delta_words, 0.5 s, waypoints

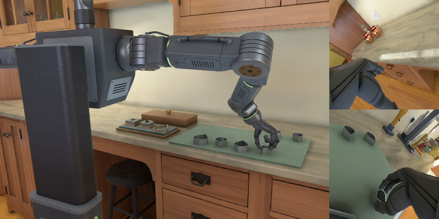R 362 367 948, 0 100 0, 100 0 -8, 26, tips 13 20 104, 20 58 106, 5 58 105, -8 34 56, -17 33 50. L -647 202 1335, 0 100 0, 33 0 -94, 81, tips 13 10 103, 18 -89 104, 3 -90 105, -11 -90 102, -24 -88 86. Base. Camera 403, -1 22 98, 100 3 0

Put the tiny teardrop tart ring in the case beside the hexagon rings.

R down 2 close 23t502525492i498487496m499489496r500500497l500500498 L right 0 B500500500
